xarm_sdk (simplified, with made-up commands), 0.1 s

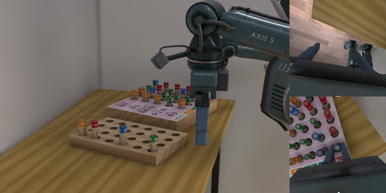R 336 -503 75, 41 -25 -87, -51 -86 1, 21. L 328 432 264, 0 0 -100, 0 -100 0, 110. Base. Camera 328 1312 583, 12 -95 -28, -99 -13 0
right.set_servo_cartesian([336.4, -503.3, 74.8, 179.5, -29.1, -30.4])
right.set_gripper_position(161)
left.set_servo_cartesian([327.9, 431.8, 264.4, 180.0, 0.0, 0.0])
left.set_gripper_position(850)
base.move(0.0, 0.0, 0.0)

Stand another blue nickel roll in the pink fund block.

right.set_servo_cartesian([336.0, -503.7, 73.1, 179.4, -29.1, -30.4])
right.set_gripper_position(0)
left.set_servo_cartesian([327.9, 431.9, 264.4, 179.9, 0.0, -0.1])
base.move(-0.2, -0.1, 0.0)
